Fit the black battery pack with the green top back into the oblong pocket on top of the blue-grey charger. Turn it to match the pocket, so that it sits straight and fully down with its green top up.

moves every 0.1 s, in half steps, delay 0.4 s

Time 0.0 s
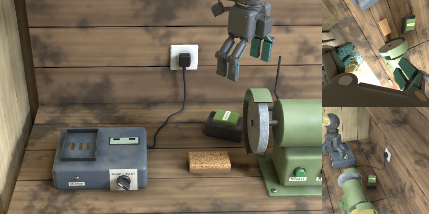C533 R550643510500600500568500573112e572538402

hold
R493506510500498500500
R484514529
R475526552500494500500
R465538570500490500500
R465550576500490500500e476532585
R467556578502488500500e476538589
R473562580502486502500e484540591
R481568579502486502500
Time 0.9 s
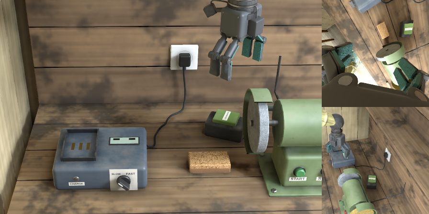C533 R546648519500600500566500575112e570540410

R491572578502486500500
R499572578502486500500
R507572577502486502500
R517570575502486502500
R525568574502486500500e511550577
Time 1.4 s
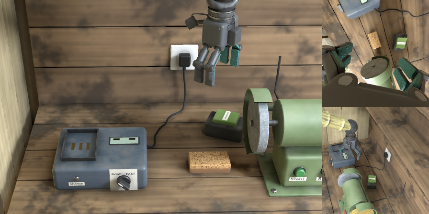C533 R539665540501600499556501583112e565551435

R531568572502486500500e513552575
R536570568502486502500e521550574
R542572565502488502500
R543574555502490500500
R537578541502492500500
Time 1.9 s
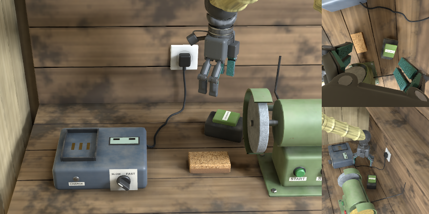C533 R543684562501600499544501590112e567564459

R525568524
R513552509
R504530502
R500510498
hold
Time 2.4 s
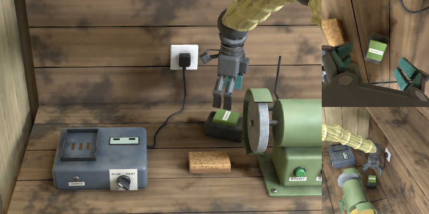C533 R553707577500600499535501594112e573581480

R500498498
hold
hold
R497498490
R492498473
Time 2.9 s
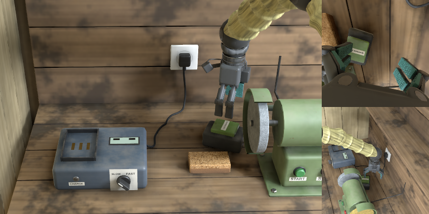C533 R554711577500600500535500594112e574583482

R487498457
R483498447502502500500e480474465
R487498449
R489498459
R494498476
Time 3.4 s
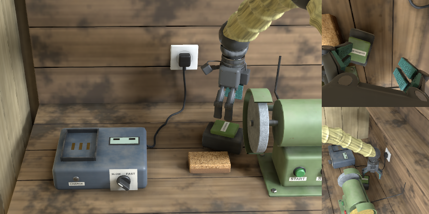C533 R553711574500600500535500594112e573582480

hold
hold
R500500500
R500500498500500500492
R500510496
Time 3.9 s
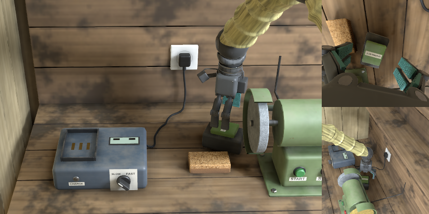C533 R550711563500600501536499593112e570576473

R500526494
R500544494498502498500
R500556494498502498492
R498552496500500500500
R500540498
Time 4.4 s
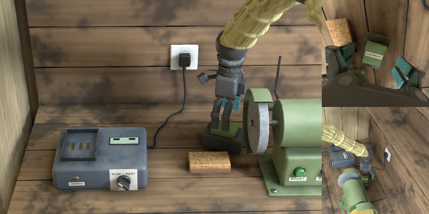C533 R550713563500600501536499593104e570576473

R500522498
R500508498
hold
R500498498500500500460
hold
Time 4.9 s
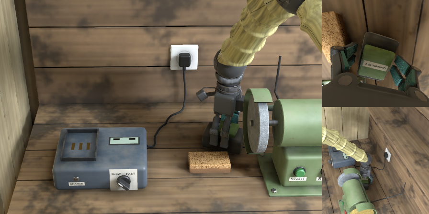C533 R550726562500600500536500593096e568583478

R500500500
hold
hold
hold
R494482506
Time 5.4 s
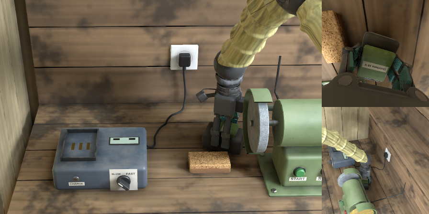C533 R550726562500600500536500593074e568583478

R485460513e491490487
R475432518e489482479
R465414516500502500500e490478475
R453408509500510500500
R444414500500520500500
R430426491500528500500
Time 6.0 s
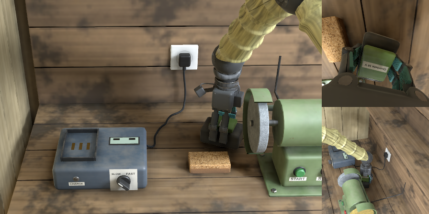C533 R548721564500600499536500593074e567583477

R421436483500532500500
R415452474500532500500
R412466470502532500500e439510454
R414480466500534500500e439518456
R416488464500534500500e444520460
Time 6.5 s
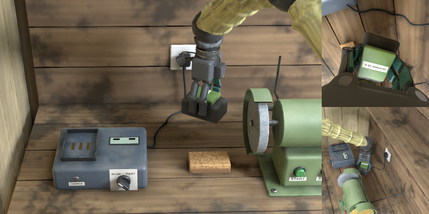C533 R533699565500600499552500585074e561578468

R420494465500534500500e450522463
R420494465500534502500e452522465
R418496463500534502500
R418494465500534500500
R418494465500534500500
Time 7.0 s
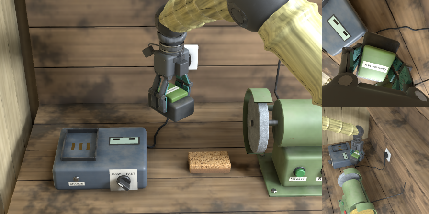C533 R509693557501600500577500564074e545581456

R416494464500534500500
R410494464500534500500e467528478
R408496464500534500500e479524491
R408498466500532502500e490520503
R410504470500528502500e484532503
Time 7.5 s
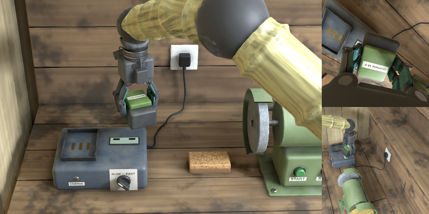C533 R484693546500600499595500531074e530590445

R417516475500518502500e476544500
R429528477500510502500e482540507
R455532485e495526516
R482528495e501514516
R498514500e501506508
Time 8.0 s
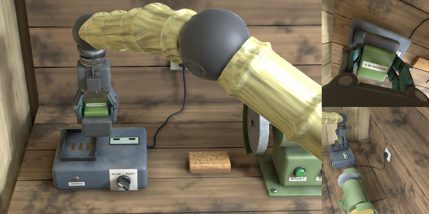C533 R461694538501600499600499506074e525597444

R500500498e502500502
Re502498500
hold
R502496500
hold
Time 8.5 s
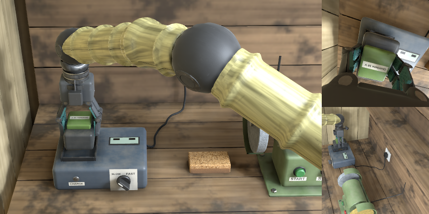C533 R452701536500600499600500503074e523604446

hold
R502494498
hold
hold
R500496500
hold
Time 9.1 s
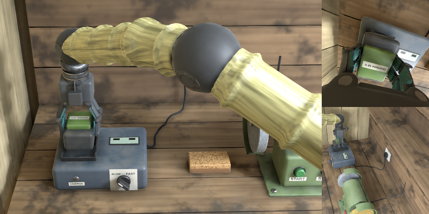C533 R452701536500600499600500503074e523604446

R500498498
R500500496502500500500
R498504494
R498504496
R498506498
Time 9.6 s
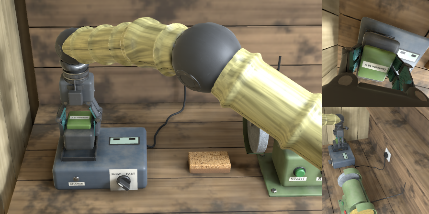C533 R453701536500600499600500503074e523604446

R500506498
R500506498
R500504498
R500504498
R502506498
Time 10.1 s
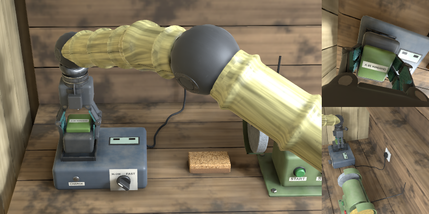C533 R452704535500600500600500503074e522605446

R502506498
R500504500
R500504500
R500506500
R500508498
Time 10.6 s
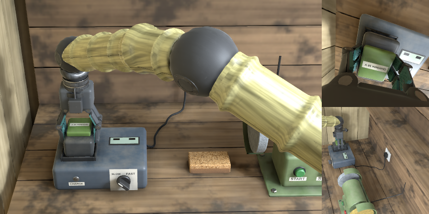C533 R452706535500600500600500503074e522606446

R500496500
hold
hold
R500496498500500500500
hold
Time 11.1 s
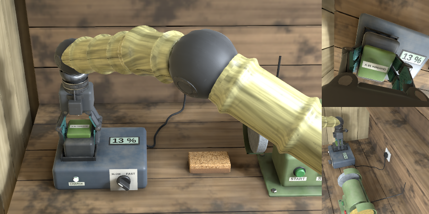C533 R452707535501600500600499503074e521607447

hold
R500500498500500500527
hold
hold
hold
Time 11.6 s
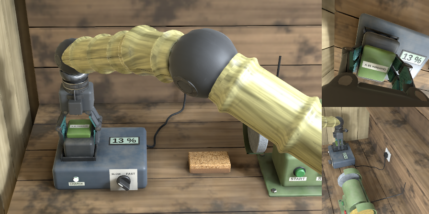C533 R452707535500600500600500503074e522607446

R500496500500500500511
R500478500
R500458500
R502434498
R502420498
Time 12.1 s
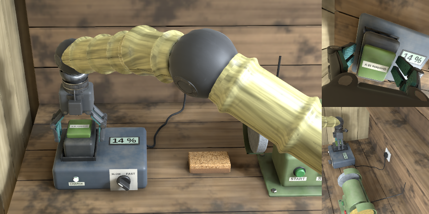C533 R452707535500600500600500503103e522607446

R500410500
R500414500
R500428500
R500450498
R500474500
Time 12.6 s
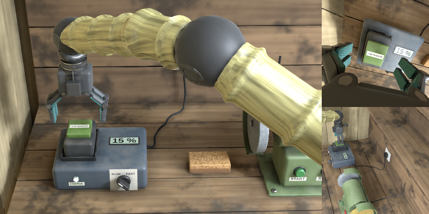C533 R452691535500600500600500503112e524600445

hold
hold
hold
hold
hold
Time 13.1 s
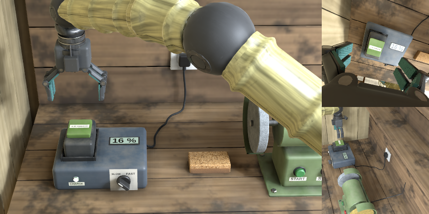C533 R452677535500600500600500503112e527594444

R498498500
hold
R498500498
R500500498
hold
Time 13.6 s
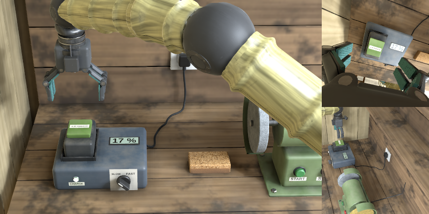C533 R452677535500600500600500503112e527594444

hold
hold
hold
hold
hold
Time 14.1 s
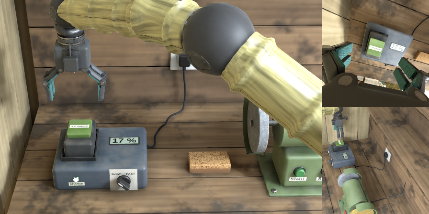C533 R452677535500600500600500503112e527594444

hold
hold
hold
hold
hold
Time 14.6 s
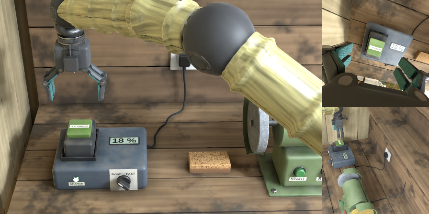C533 R452677535500600500600500503112e527594444

hold
hold
hold
hold
hold
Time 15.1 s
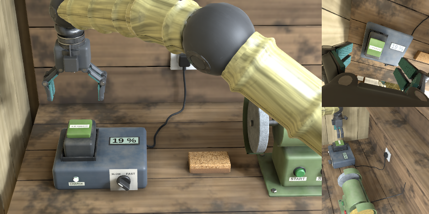C533 R452677535500600500600500503112e527594444

hold
hold
hold
hold
hold
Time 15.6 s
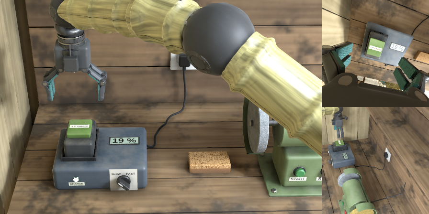C533 R452677535500600500600500503112e527594444

done
